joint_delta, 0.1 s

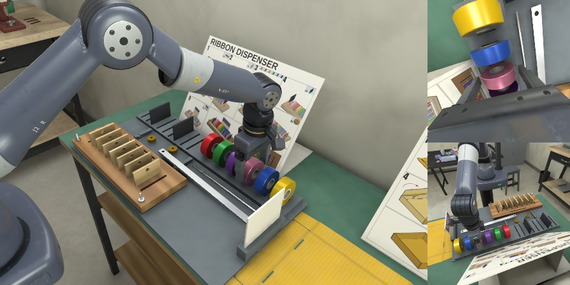R joints 17 63 53 0 64 73, 634 -173 67, 0 0 -100, -100 0 0, 86. Torso joints 539. Base. Camera 121 -549 637, 55 56 -61, 72 -70 1

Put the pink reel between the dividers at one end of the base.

R500508504500487500500 B500500500
